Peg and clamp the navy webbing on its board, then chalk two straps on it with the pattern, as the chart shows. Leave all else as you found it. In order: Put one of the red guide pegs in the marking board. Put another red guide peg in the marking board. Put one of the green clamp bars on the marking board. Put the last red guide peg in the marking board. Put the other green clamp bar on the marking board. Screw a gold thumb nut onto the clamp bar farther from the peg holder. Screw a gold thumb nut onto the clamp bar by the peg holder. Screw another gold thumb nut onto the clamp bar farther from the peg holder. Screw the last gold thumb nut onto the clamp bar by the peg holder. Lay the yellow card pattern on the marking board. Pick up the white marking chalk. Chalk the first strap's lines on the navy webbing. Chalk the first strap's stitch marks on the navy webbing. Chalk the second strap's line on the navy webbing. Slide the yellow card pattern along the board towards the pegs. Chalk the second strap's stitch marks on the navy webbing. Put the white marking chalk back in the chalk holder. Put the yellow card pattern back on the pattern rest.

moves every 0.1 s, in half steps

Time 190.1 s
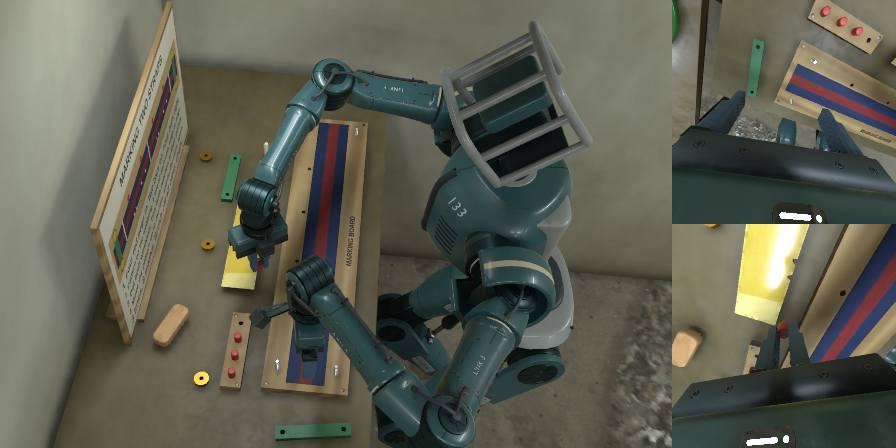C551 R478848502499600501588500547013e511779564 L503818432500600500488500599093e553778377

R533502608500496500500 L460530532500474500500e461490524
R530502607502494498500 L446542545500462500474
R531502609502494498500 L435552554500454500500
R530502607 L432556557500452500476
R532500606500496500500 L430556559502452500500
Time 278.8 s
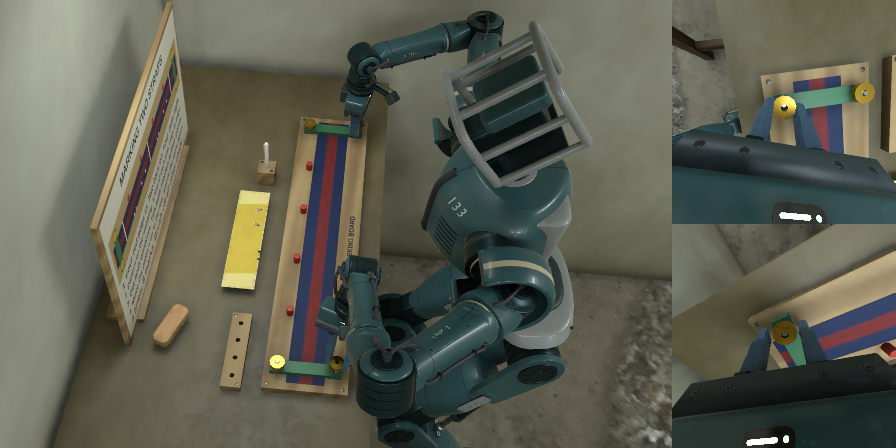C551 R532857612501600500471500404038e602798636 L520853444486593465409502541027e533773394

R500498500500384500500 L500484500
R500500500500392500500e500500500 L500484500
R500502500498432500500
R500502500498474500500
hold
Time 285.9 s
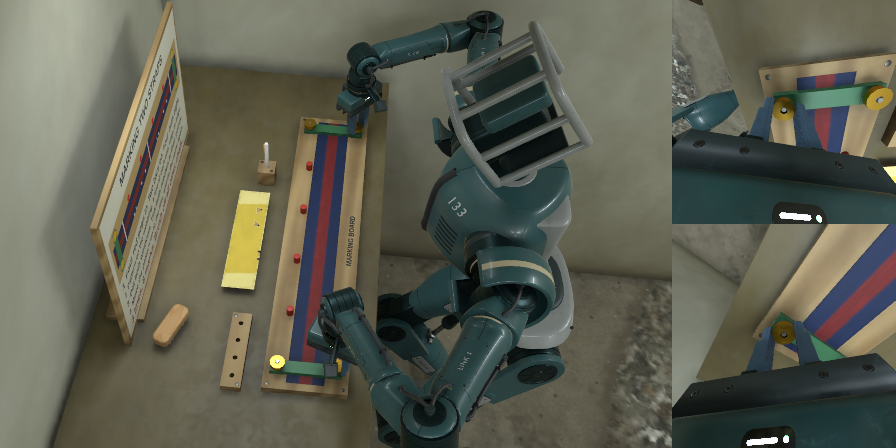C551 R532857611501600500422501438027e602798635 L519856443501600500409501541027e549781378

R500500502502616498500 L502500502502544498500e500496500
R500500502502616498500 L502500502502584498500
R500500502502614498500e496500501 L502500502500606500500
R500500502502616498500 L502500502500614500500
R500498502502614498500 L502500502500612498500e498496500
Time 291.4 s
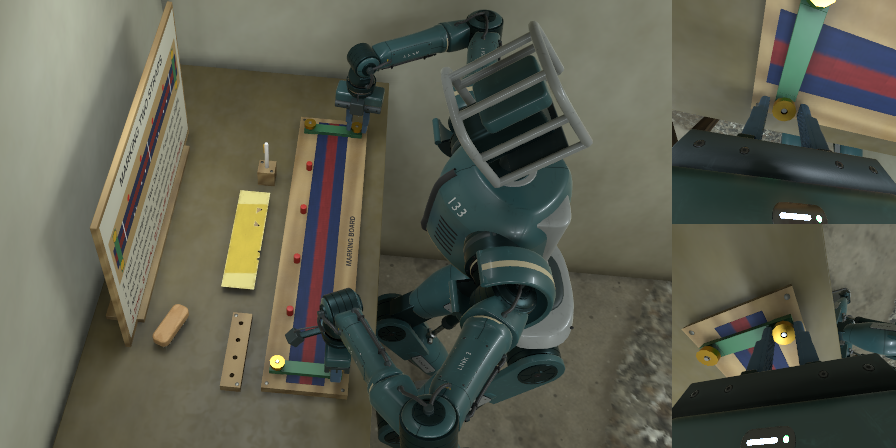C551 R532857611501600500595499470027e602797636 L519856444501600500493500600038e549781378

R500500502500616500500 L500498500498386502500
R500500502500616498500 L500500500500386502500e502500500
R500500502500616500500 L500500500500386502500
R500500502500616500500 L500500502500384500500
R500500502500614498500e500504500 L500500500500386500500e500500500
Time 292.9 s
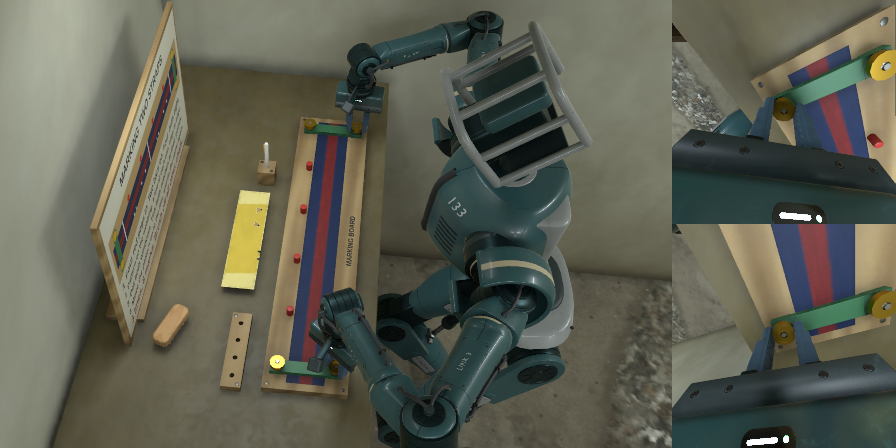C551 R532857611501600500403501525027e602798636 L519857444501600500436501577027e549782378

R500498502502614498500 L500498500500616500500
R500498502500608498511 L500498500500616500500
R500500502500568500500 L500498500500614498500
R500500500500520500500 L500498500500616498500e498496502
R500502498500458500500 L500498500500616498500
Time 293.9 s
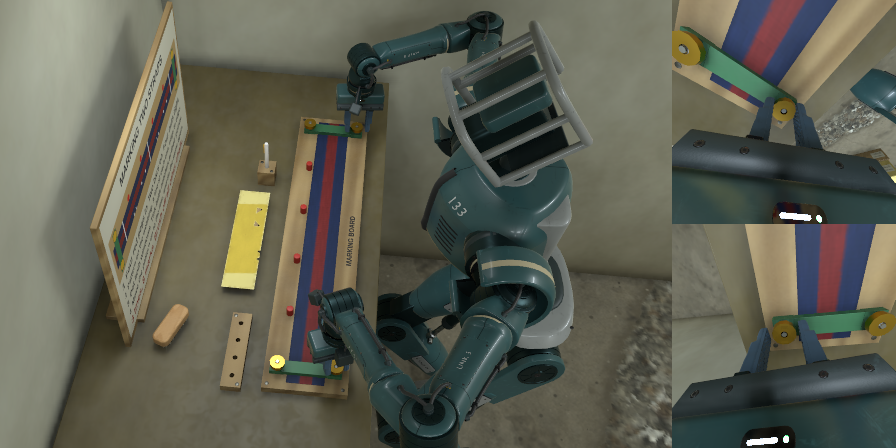C551 R532857612501600500401501485038e602798635 L519857444501600500598499520027e549781378

R500500500500386500500 L500498498500614500500
R500500500500384500500 L498498498500616498500
R500500500500384500500 L498498498500616498500e498496502
R500500498500386500500 L498498498500614500500
R500500500500386500500 L498498498500614500500
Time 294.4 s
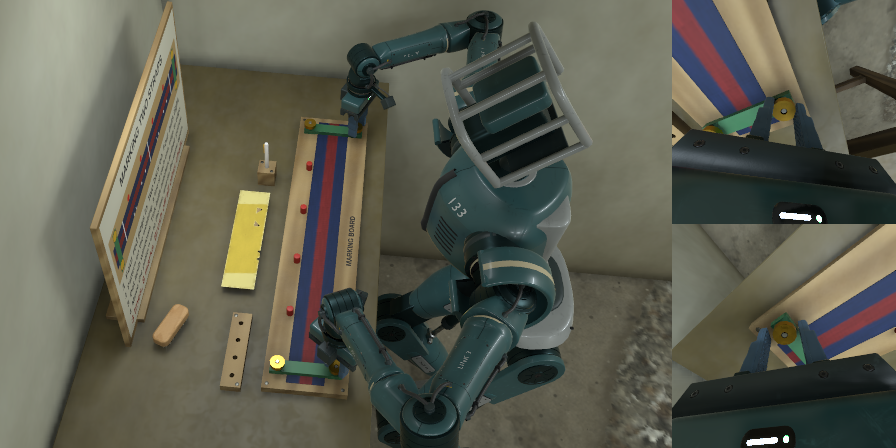C551 R532857611501600500462501408038e602798636 L520857444501600500568499427027e549781379

R500500500500386500500e500502500 L498498498500616500500e498496502
R500500500500386500500 L498498498500616500500
R498500500500386500500 L498498498500616500500
R500500500500384500500 L498498498500616500500
R500500500500384500500e502502500 L498498500500616500500e498496502
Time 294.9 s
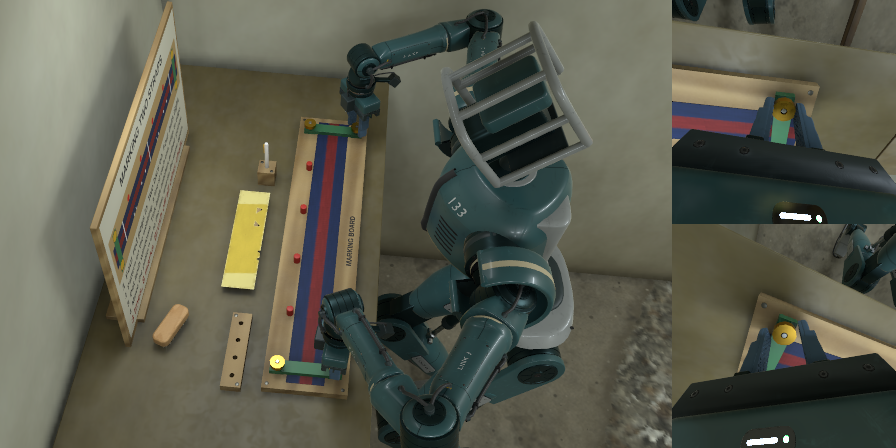C551 R532857612501600501559500419038e601797636 L520857444501600500472500404027e549781378

R500500500498386500500 L498498500500614500500
R498500500500386500500 L498498500500606500511
R500500500500386500500e502502500 L498498500500568500500
R500500498500386500500 L500500502500520500500
R500500500500386500500 L502502502500458498500
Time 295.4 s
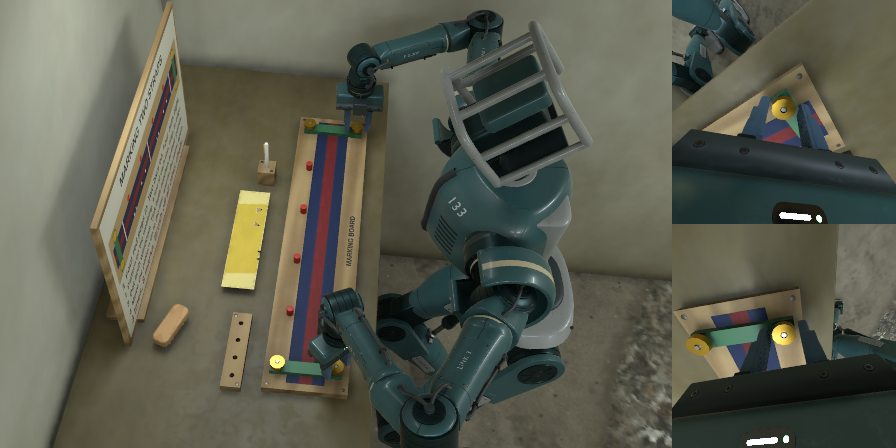C551 R532857611501600501600499498038e602797636 L519857444501600500423500436038e549781378

R500500500500384500500 L502502502500412498500e498496500
R500500500500384500500 L500500500500388500500
R500500500500386500500e502502500 L500500500500386500500
R500500500500384500500 L500500500500384500500
R500500500500384500500 L500500500500386500500e500500500
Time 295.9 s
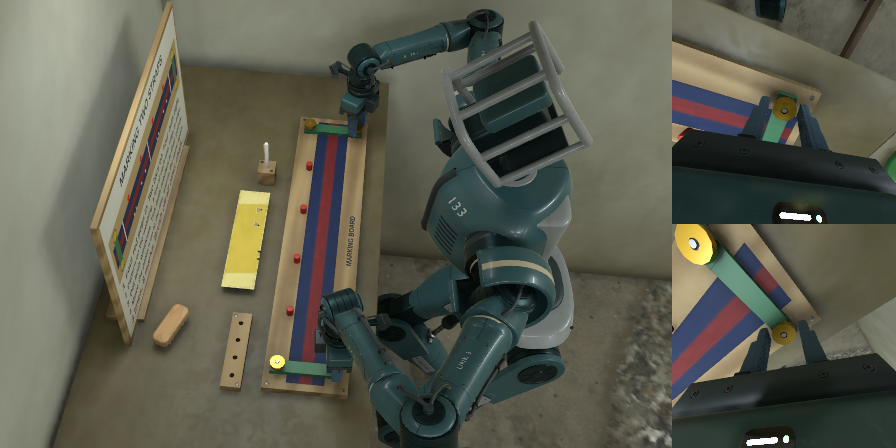C551 R532857611501600500544499590038e602797636 L519857444501600500513500401038e549781378

R500500500500386500500 L500500500500386500500
R500500500500392500479e498502498 L500500500500384500500e500494502
R500500500500430500500 L500500500500386500500
R500500500500470500500 L500498500498392500500
R500500500500494500500 L500500500500432500500
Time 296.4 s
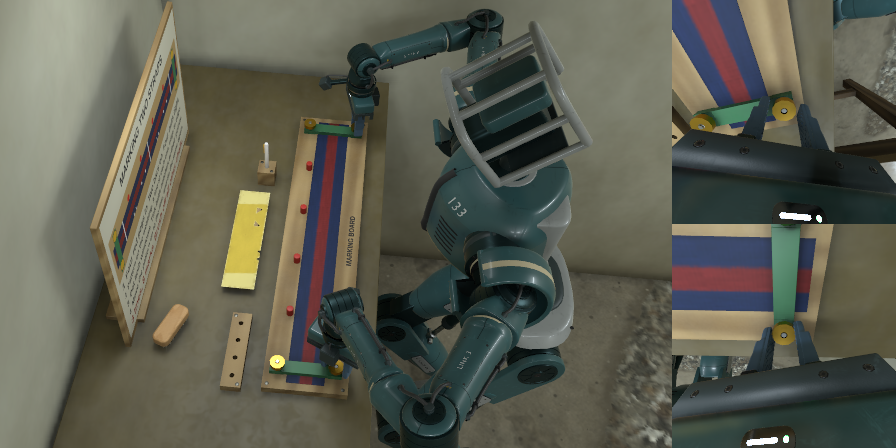C551 R532857611501600500483500599027e602797636 L519857444501600500589499455038e549781378

L500500500500472500500
hold
hold
R500500500500546500500 L500500500500456500500
R500500502502592498500 L500500498498410500500e498496502
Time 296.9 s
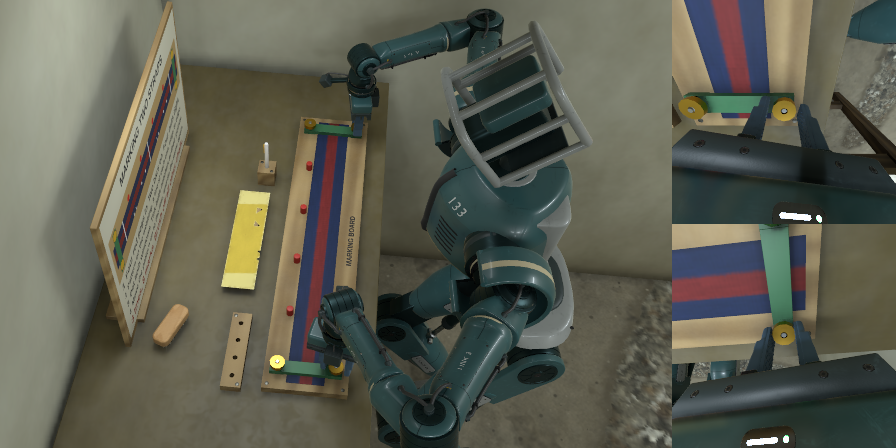C551 R532857611501600500504500600027e602797636 L519857444501600500598499480038e549781378

R500500502502612498500 L500500498498388500500
R500500502500614500500 L498500500500386500500
R500500502500616500500e500504500 L500500500500384500500e500500498
R500500502502614500500 L500500500500386500500
R500500502502616500500 L500500500500386500500
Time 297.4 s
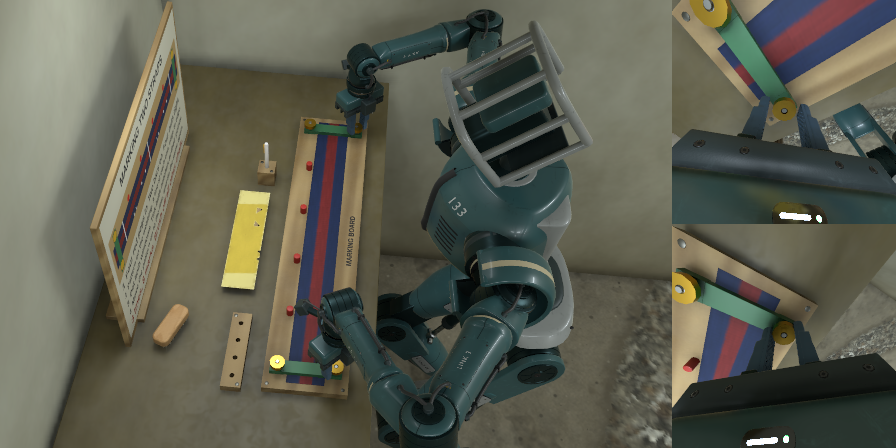C551 R532857611501600500587499549027e601797636 L519857444501600500569499572038e549781379

R500500502502616500500 L500502500500384500500e500500500
R500500502500616500500 L500500500500384500500
R500500502500616500500e498506498 L500498500498386502500
R500500502502616500500 L500500500500384500500
R500500502500616500500 L500500500500384500500e500498500
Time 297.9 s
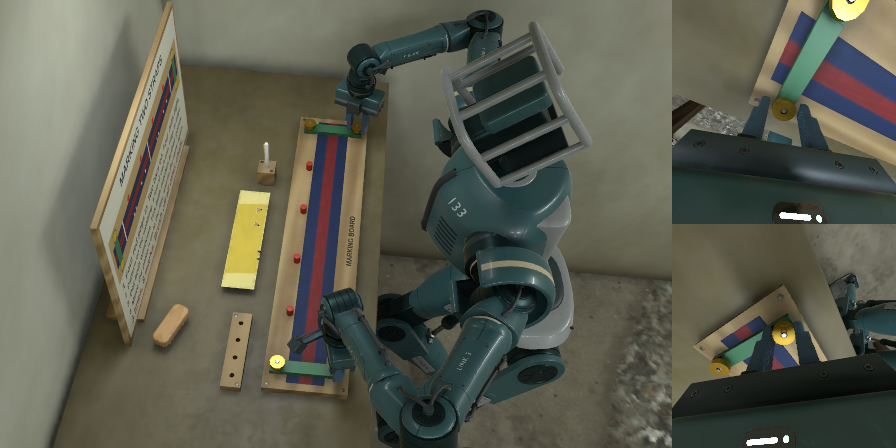C551 R532857611501600500592499460027e602797636 L519857444501600499484501599038e549782378

R500500502500616500500e498504498 L500500500500384500500
R500498502500616498500 L500500500498384502500
R500498502500616498500 L500500500500386502500e502500500
R500498502500616500500 L500500500500386500500
R500498502502616500500e500504500 L500500500500384500500
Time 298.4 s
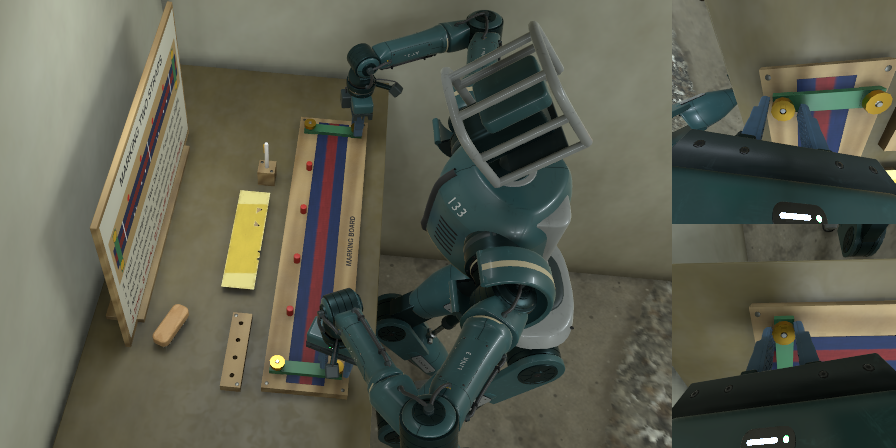C551 R532857611501600500503500400027e602797636 L519857443502600499404502528038e549781378

R500498502502616500500 L500500500500392500479
R500498502500616500500 L500498500500430502500
R500498502502616500500 L500500500500478500500
R500498502502616500500e498504500 L498500500500538500500e498494500
R500498502500614500500 L498500500500586500500
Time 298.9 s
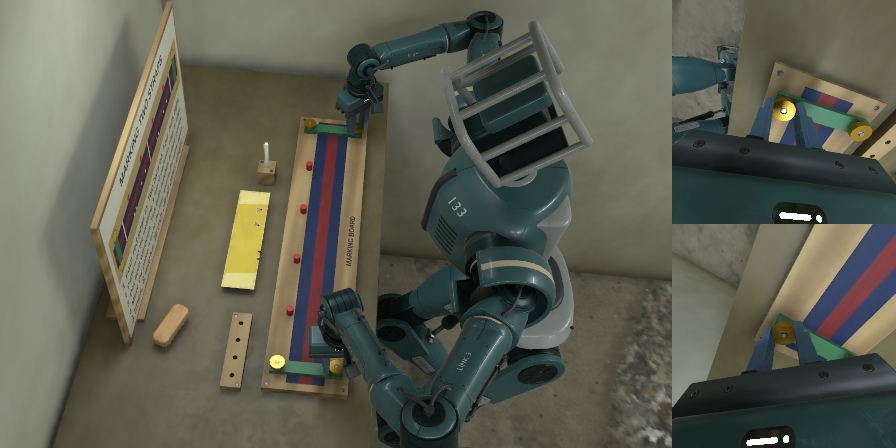C551 R532857611501600500422501438027e602798636 L520857443502600500400502497027e549782378

R500498502500614500500 L498500500500612500500
R500498502502616498500e498502500 L498500500500618500500e500498500
R500498502500616498500 L498500500500616500500
R500498502500618500500 L500500500500616500500
R500498502502614500500 L500500500500614500500e500494502
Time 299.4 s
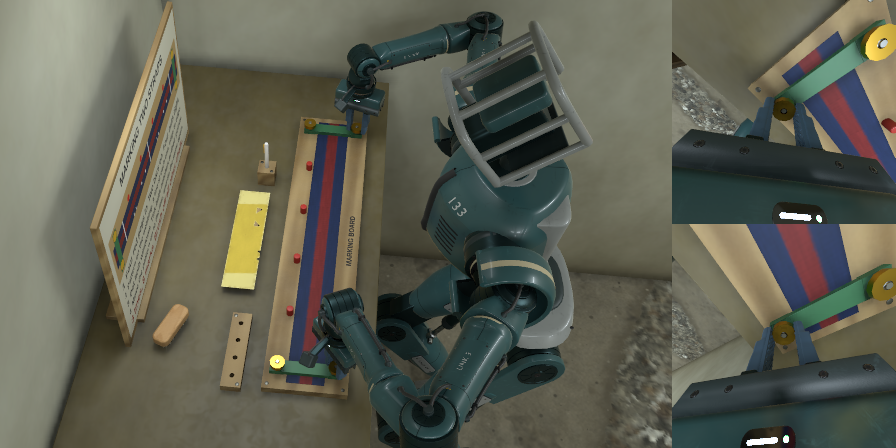C551 R532858611501600500406501534027e602798635 L519857444501600499444501583027e549782378

R500498502502608498511 L500500500500616498500
R500498502500570500500 L500500500500616498500
R500500500500520500500 L500500500500616498500
R500502498500458500500 L500500500500616498500e498498500
R500502500500412500500e496502499 L500500500500616498500
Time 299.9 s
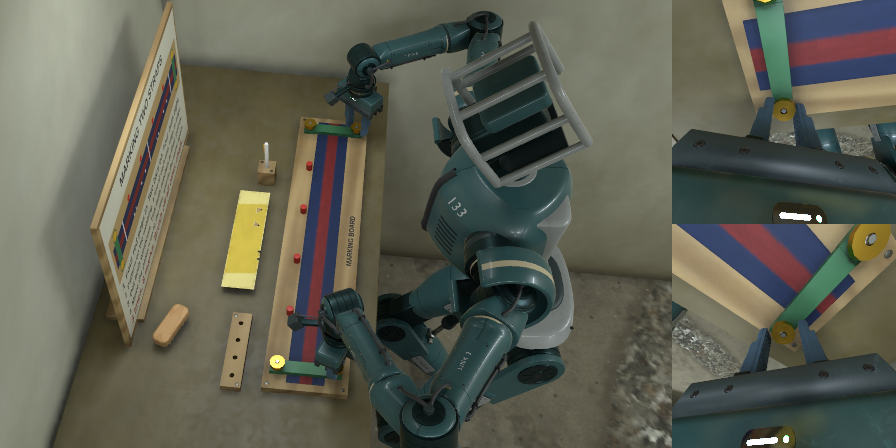C551 R532857611501600500421501561038e602798636 L519857444501600500552500586027e549781378

R500502500500392500500 L500500500500616498500
R500500500500388500500 L500500498500614498500
R500500498500386500500e500500500 L500500498500616498500e498496502
R500500500500388500500 L500500498500614498500
R500500500500386500500 L500498498500616498500
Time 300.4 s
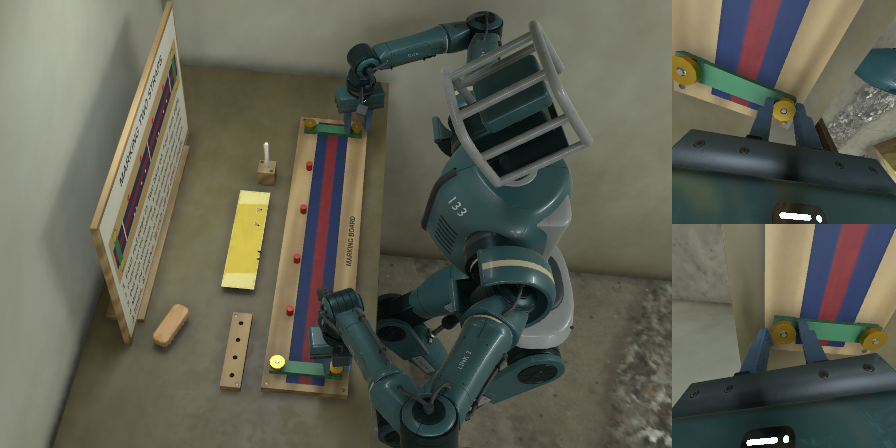C551 R532858612501600500406501466038e602798636 L520857444501600500600499500027e549781379

R500500500500386500500 L498498498500616498500e498496502
R500500498500386500500 L498498498500616498500
R500500500500386500500 L498498498500616500500
R500500500500386500500e504502501 L498498498500616500500e498496502
R500500500500388500500 L498498498498614500500
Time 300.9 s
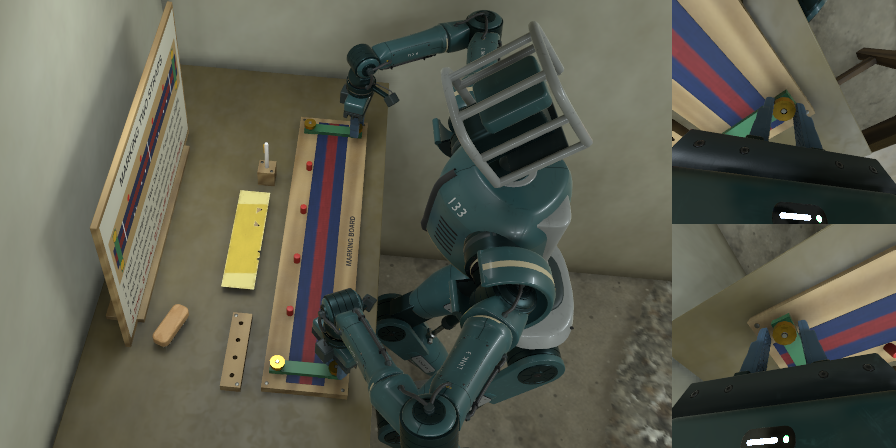C551 R532858612501600500479501402038e601798636 L520857444501600500552499414027e549781378

R500500500500388500500 L498498498500614500500
R500500500500386500500 L498498498500616500500
R500500500498386500500e502504500 L498498498500614500500e498496502
R498500500498386500500 L498498498500614500500
R498500500500388500500 L498498500500614500500
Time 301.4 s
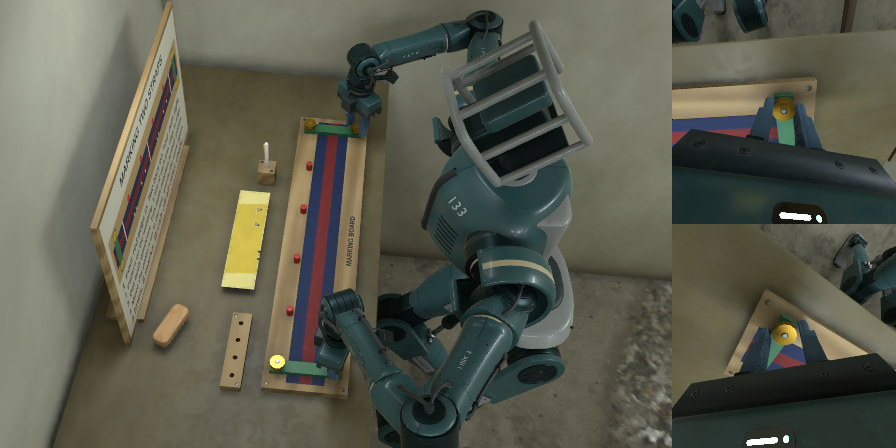C551 R532858612501600500572499430038e602798636 L520857444501600500454500411027e549781378

R500500498500386500500 L498498500500610500511
R500500498500386500500e504502501 L498500500500570500500e498494502
R500500500500386500500 L500500502500520500500
R500500502500386500500 L500500502500458500500
R500500500500386500500 L502500502500412500500
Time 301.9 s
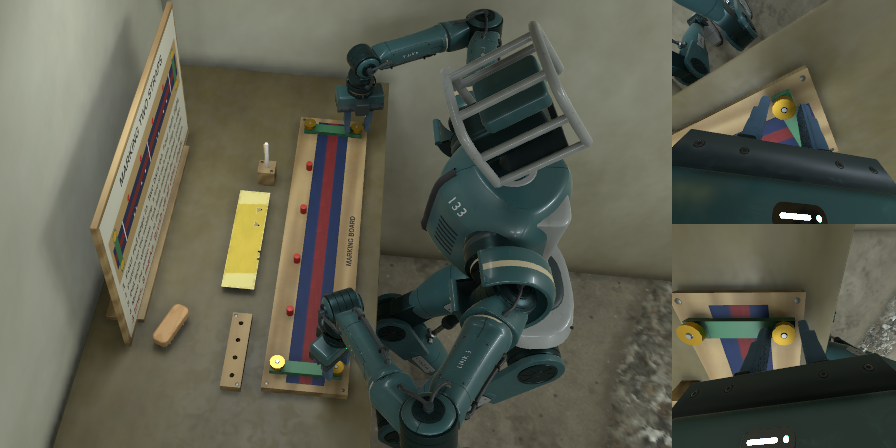C551 R532858612501600501597499524038e601797636 L519857444501600500437500422038e549780379

R500500500500388500500e502502500 L500502500500390500500
R500500500500388500500 L500500500500386500500e500498500
R500500500500386500500 L500500500500384500500
R500500500500386500500 L500500500500386500500
R500500500500386500500e500502500 L500500500500386500500e500500500
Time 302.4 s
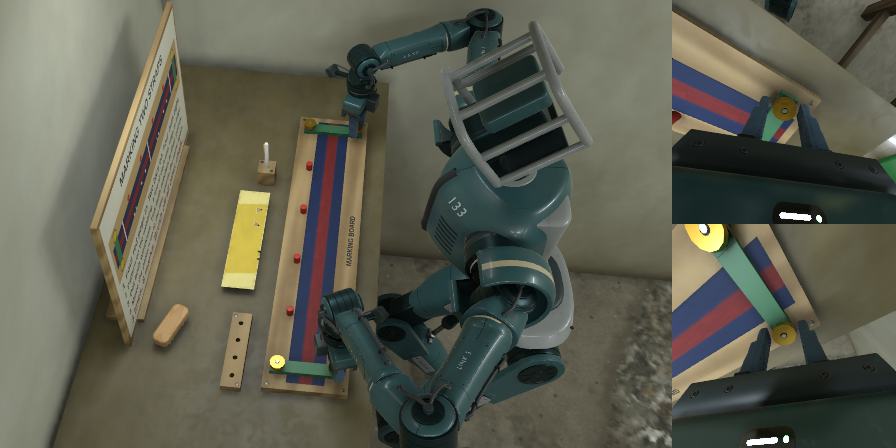C551 R532858611501600501531499595038e601796636 L519857444501600500532500405038e549781379

R500500500500394500479 L500500500500386500500
R500500500500430500500 L500500500500384500500
R502500500500470500500 L500500500500392500500e500498500
L500500500500430500500
hold
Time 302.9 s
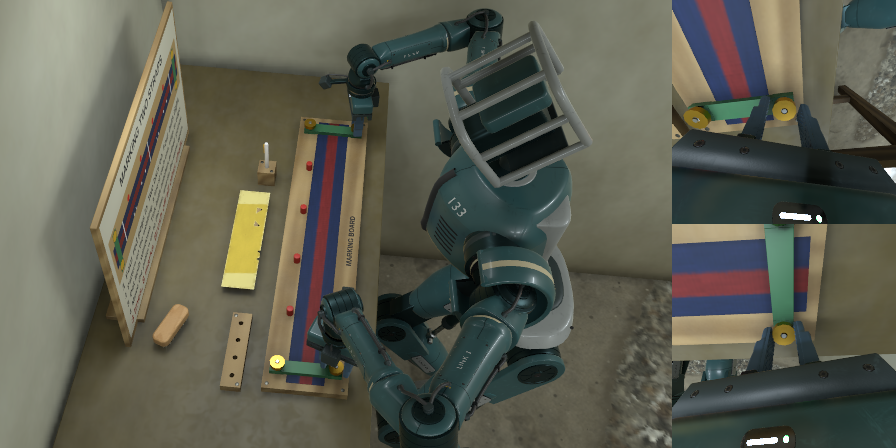C551 R532858611501600500489500599027e602797636 L519857444501600500591499460038e549781379

L502500500500496500500
hold
R500500500500508500500 L500500500500494500500
R500500502500546498500 L498500500500456500500
R500500502500588498500 L498500498498412500500
R502500502500608498500e500504502 L500500498498390500500e498498500
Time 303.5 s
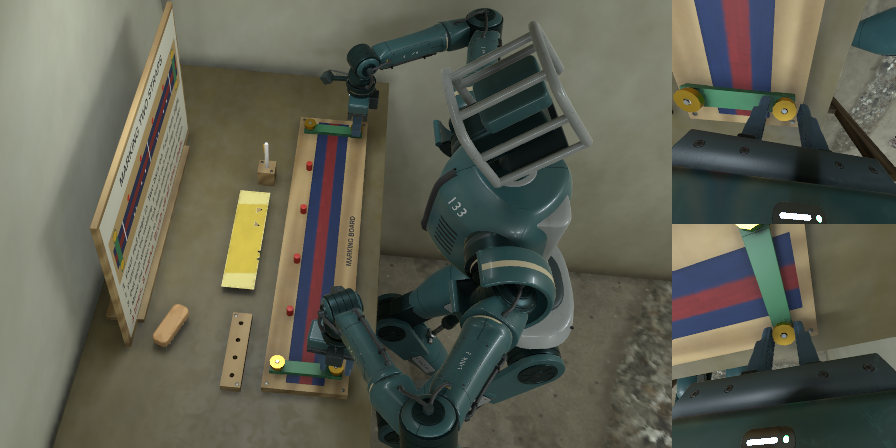C551 R532858611501600500510500599027e601796636 L519857444501600500598499480038e549781378

R502500502500614500500 L500500500500386500500
R502500502502614500500 L500500500500386500500
R500500500502614500500e498504500 L500500500500384500500e500500500
R500498500500616500500 L500500500500384500500
R500498500500616500500 L500500500500386502500
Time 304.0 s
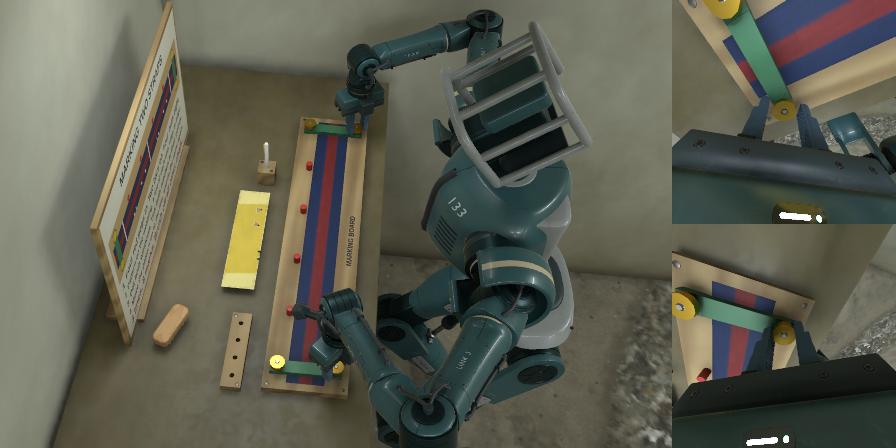C551 R532858611501600500590499544027e602797636 L519857444501600500568499573038e549781379

R500498500500612500500 L502500498500386500500e500498502
R500498500500614500500 L502500500500384500500
R500498500500614500500e498506498 L500498500500384500500
R500498500500616500500 L500500500500384500500
R500498500500616500500 L500500500500384500500
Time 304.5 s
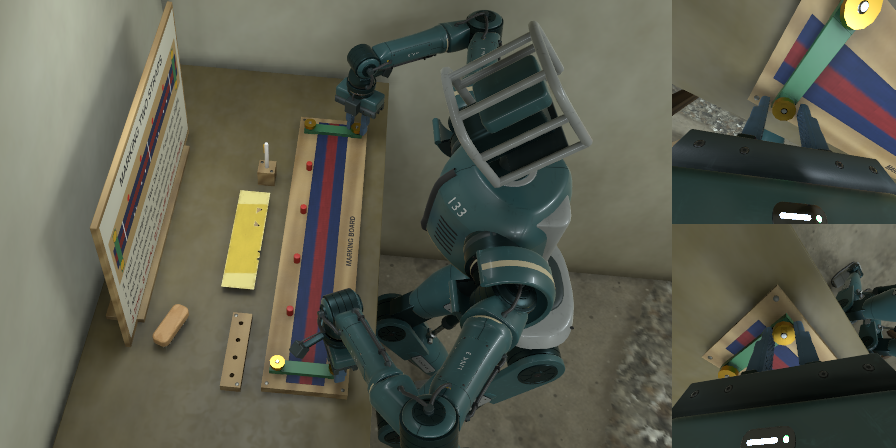C551 R532858611501600500579500439027e602797636 L519857444501600500463501593038e549781378

R500498500500612500500 L500502500498386500500e496498503
R500498500500612500500 L500500500498386502500
R500498502500614500500e498504498 L500500500500386502500
R500498502500614500500 L500500500500386500500
R500498502500614500500 L498500500500394500479
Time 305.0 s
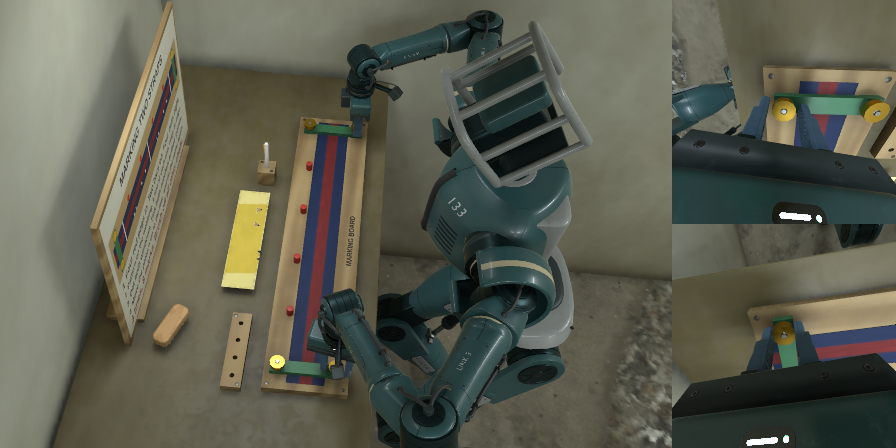C551 R532858611501600501501501400027e602798636 L519857443501600500404501528038e549782378

R500498502500614500500e498506498 L500500500500428500500
R500498502500606500500 L502500500500470500500
R500498502500570500500 L498500500500492502500
R500498502500528500500 L498500500e498492502
hold
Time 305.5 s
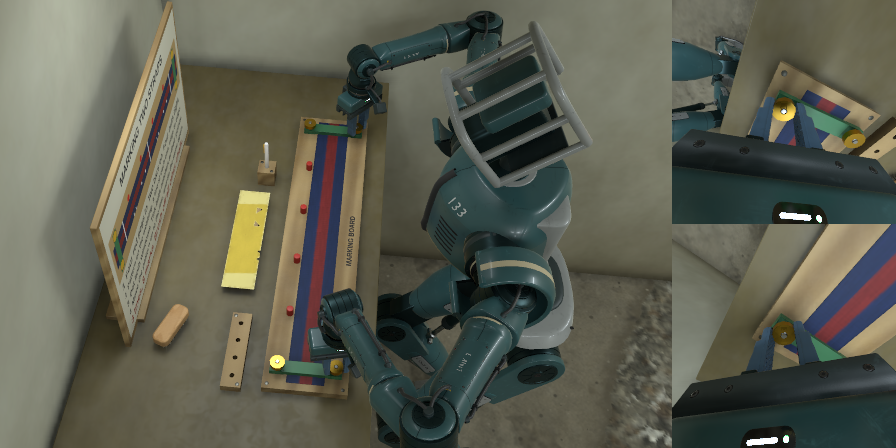C551 R532858611501600500428501431027e602798636 L520857443502600500401502485027e549782378

hold
hold
hold
R500498502500546500500e502506500 L500500500500546500500
R500498502500584500500 L500500502502586500500
R500498502500570500500 L500500502502572500500
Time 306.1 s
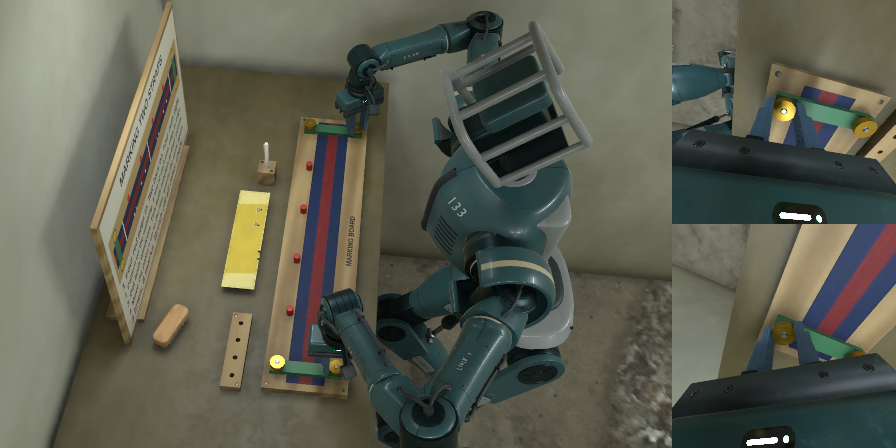C551 R532858611501600500412501453027e602798636 L519857443501600500401502514027e549782378

hold
R500498502500510498500
hold
hold
R500498502502550500500 L502500502502546500500e500496502
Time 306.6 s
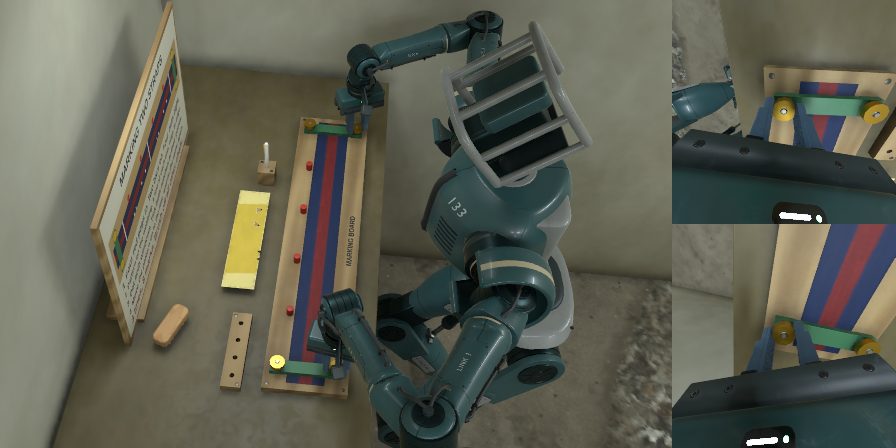C551 R532858611501600500407501464027e602798636 L519857443501600499403501526027e549782378

R500498502502596500500 L502500502502592500500
R502498500500618500500e500508498 L502500502502614500500
R502498500500618500500 L502500502502614498500
R500498500500618500500 L502500502502616498500
R500500500500610500518 L502500502502616498500e500496500
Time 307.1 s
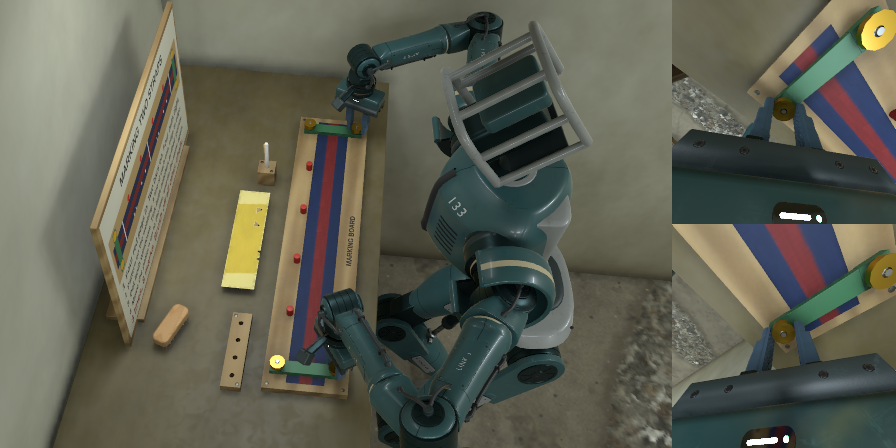C551 R532858612501600501415501552029e602798635 L519857444501600500462501593027e549782378

R500500500500572500500 L502498500502616498500
L502498500502616498500
R500500500500506500500 L502498500500616498500e500498500
L502498500500616500500
L502498500500616500500
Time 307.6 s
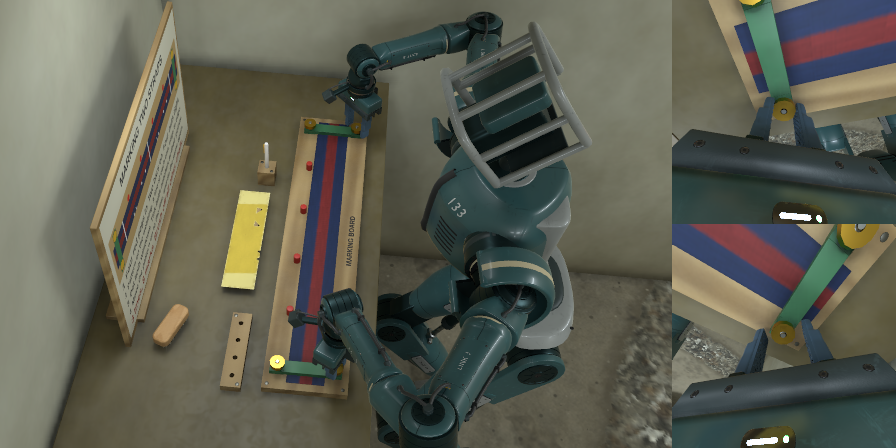C551 R532858612501600501436500577046e602799636 L519857444501600500560500580027e549781379

R500496500 L502498500500616500500e500496500
R500490500 L502498500502616498500
R500482500 L502498500502616498500
R502470498 L502498500500616498500e500498500
R500460498 L502498498500614500500
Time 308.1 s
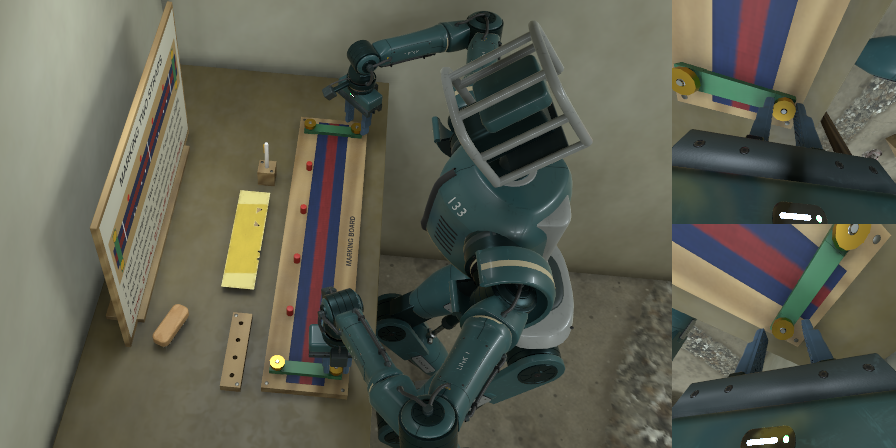C551 R532854612501600501436500577046e602798635 L520857444501600500600499490027e549781378

R500462500 L502498498500616500500
R500472500 L500498498500616498500e500494500
R500486500 L500498500500616498500
R500496500 L500498500500614500500
L500498500500616500500e500498500
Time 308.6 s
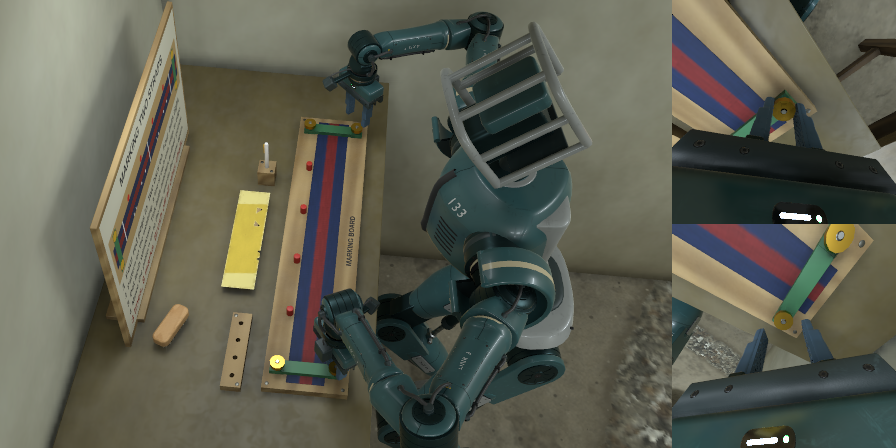C551 R531848611501600501436500577046e601799636 L520857444501600500543499410027e549781378

L500498500500616500500
L500498500500614500500
L500498500500614498500e500496498
L500498500500616498500
L500498500500608498511
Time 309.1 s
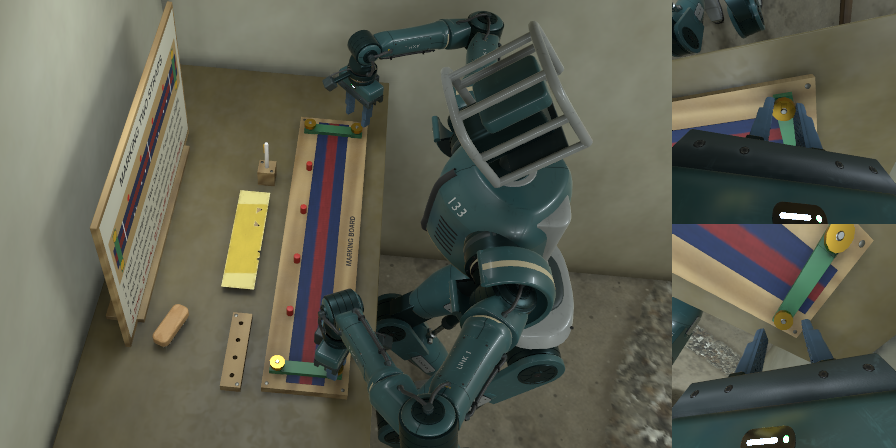C551 R531848611501600501436500577046e601798636 L520857444501600500445500417027e549781379

L500498502502570500500
L500500502502520500500
L500502500500458500500e498494502
L500502500498414500500
L500500500500390500500
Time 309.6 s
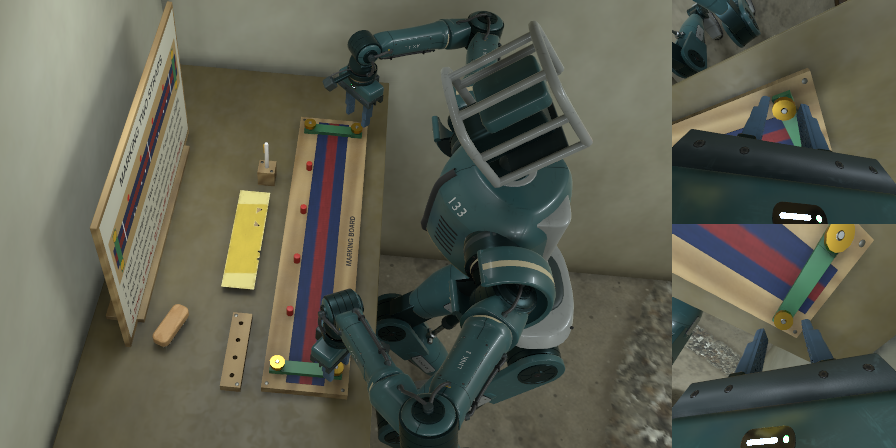C551 R531848611501600501436500577046e601798636 L520857444501600500437501423038e549781379

L500500500500386500500
L500500500500384500500e500498500
L500500500500386500500
L500500500500386500500
L500500500500386500500e500498500
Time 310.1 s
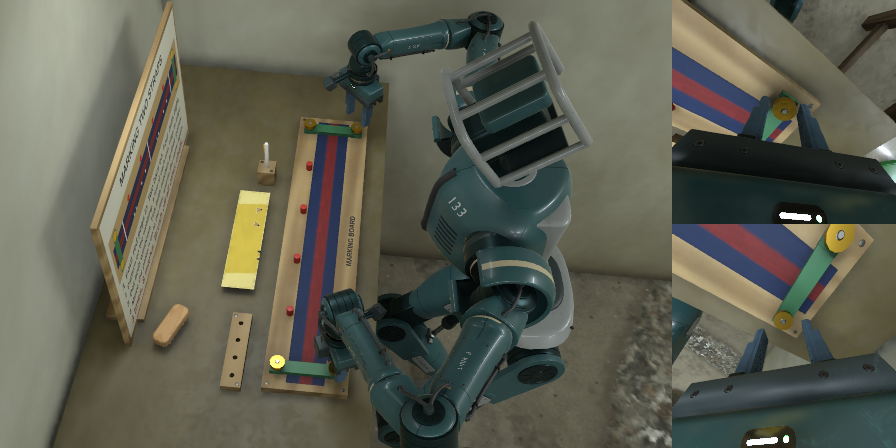C551 R531848612501600501436500577046e601798636 L520857444501600500542500409038e549781378

L500500500500386500500
L500500500500384500500
L500500500500386500500e498500502
L500500500500386498500
L500500500500388500500
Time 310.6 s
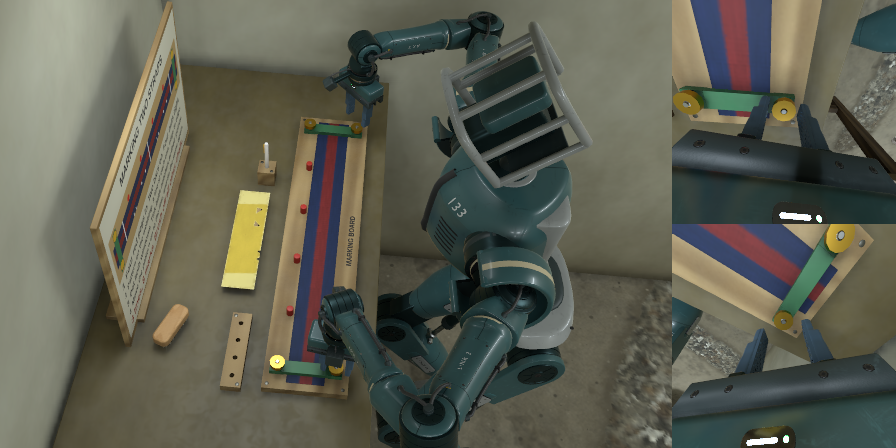C551 R531848611501600501436500577046e601799636 L520857444501600500599499487038e549781379

L500500500500386500500e500500500
L500500500500386500500
L500500500500384500500
L500500500500386500500e500500500
L500500500500386500500
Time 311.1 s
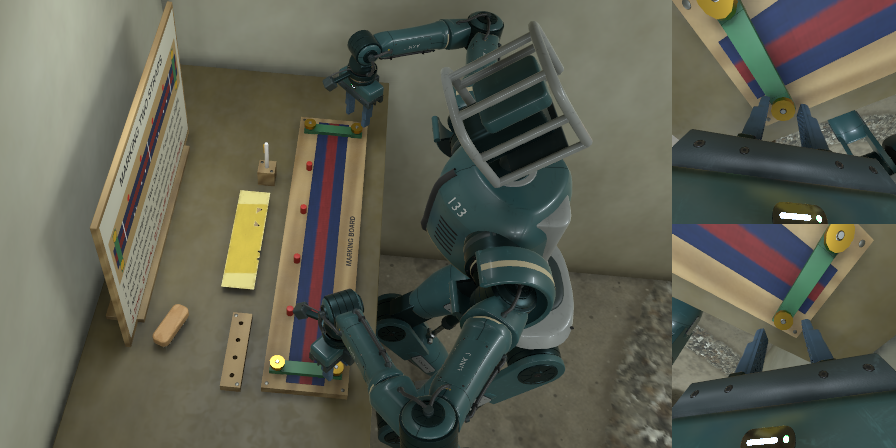C551 R531848611501600501436500577046e601798636 L520857444501600500563499578038e549782378

L500500500500386500500
L500500500500384500500e500500500
L500498500500386500500
L500500500500386500500
L500500500500388500500e500500500
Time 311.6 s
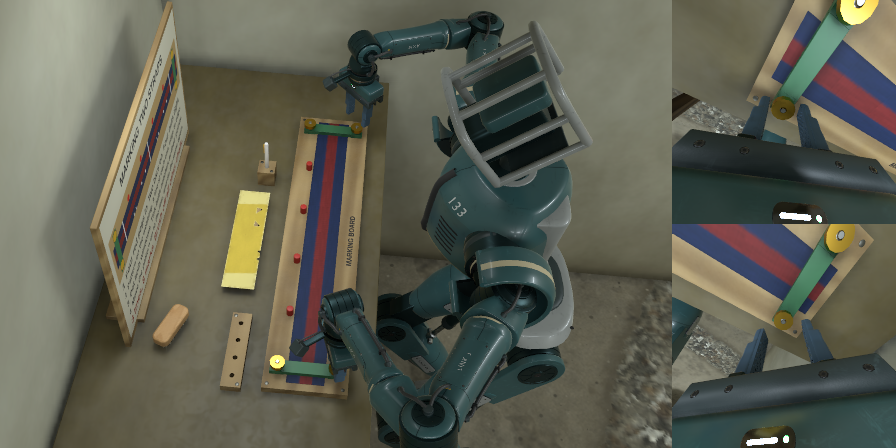C551 R531848611501600501436500577046e601798636 L520857444501600500467500594038e549782378

L500500498500386500500
L500500500500384500500
L500500500500394500479e500498500
L500500500500430500500
L500500500500468500500
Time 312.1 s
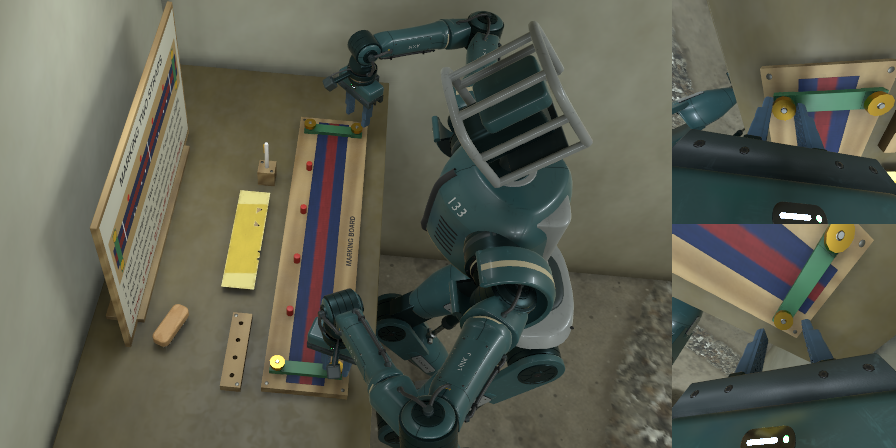C551 R531848611501600501436500577046e601798636 L520857444501600500405501532030e549782378

hold
hold
L500500500500546500500
L500500500500592500500
L500500500500614498500e498498500
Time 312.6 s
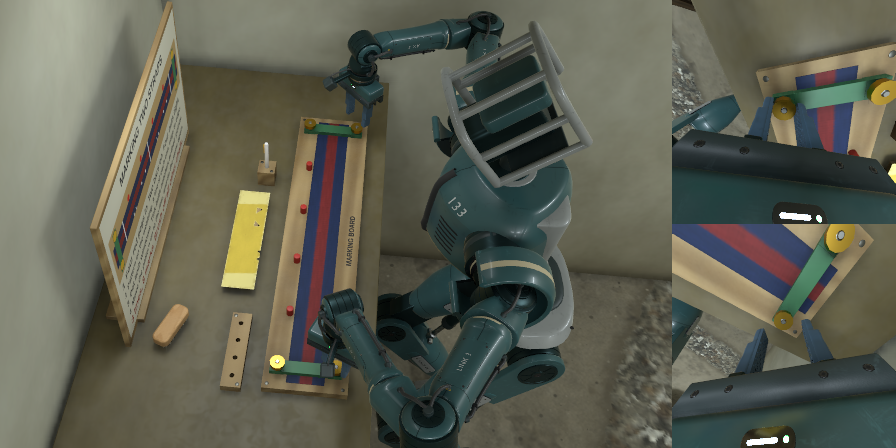C551 R531848611501600501436500577046e601798636 L520857444501600500418501557029e549782378

L500500500500614498500
L500500500500616498500e500494498
L500500500500616500500
L500500500500614500500
L500500500500616498500e500496498
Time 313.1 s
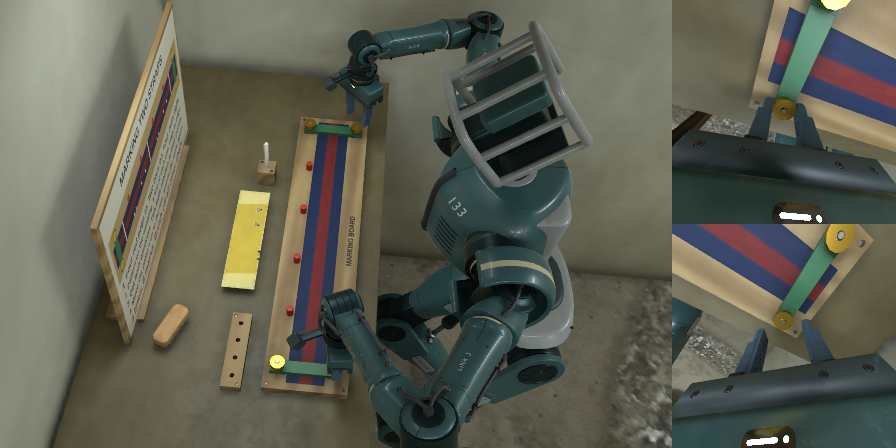C551 R531848611501600501436500577046e601798636 L520857444501600500506500600029e549782378

L500500500500614498500
L500500500500614500500
L500500500502616500500e500498502
L500500500502616500500
L500500500502616500500
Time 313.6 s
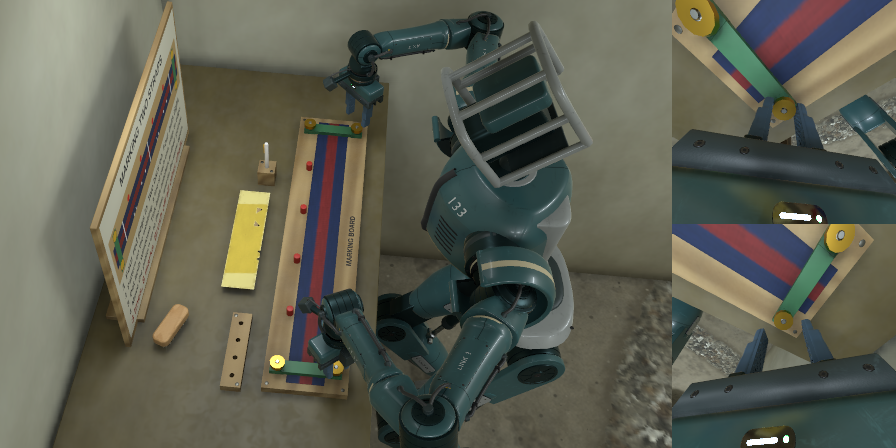C551 R531848612501600501436500577046e601798636 L520857444501600500588499547029e549781378

L500500500502614498500e500498500
L500500502500614498500
L500500502500616498500
L502500502502616498500e500498500
L502498500502606498500
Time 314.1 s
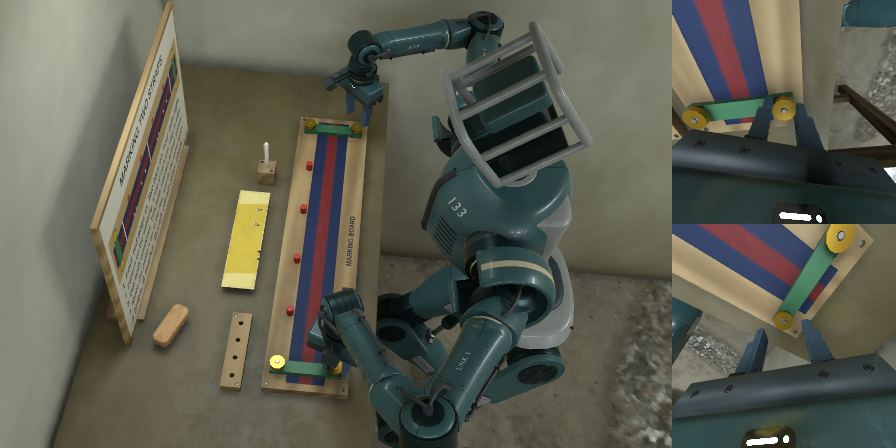C551 R531848611501600501436500577046e601798636 L519857444501600500586499449029e549781378

L502498500500568498500
L502498500500528500500
hold
hold
L502498500500546500500
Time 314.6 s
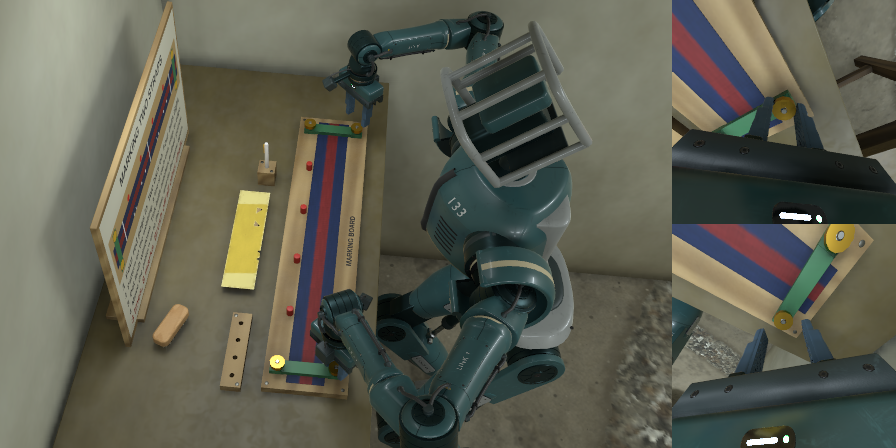C551 R531848611501600501436500577046e601798636 L519857444501600500567499425029e549781378

L502498500500584500500e499496504
L502498500500568500500
hold
hold
hold
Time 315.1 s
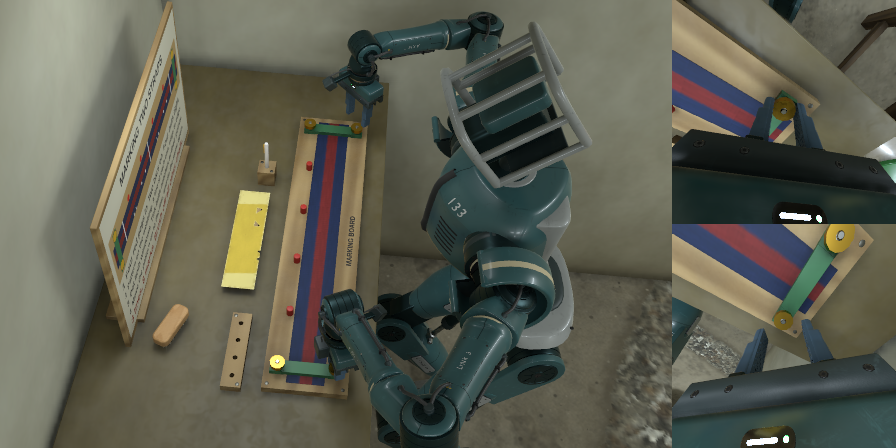C551 R531848611501600501436500577046e601799636 L520857444501600500531500405027e549781378

L500500500500544498500
L500500500500582498500
L500500500500568500500
L500500500500532500500
hold
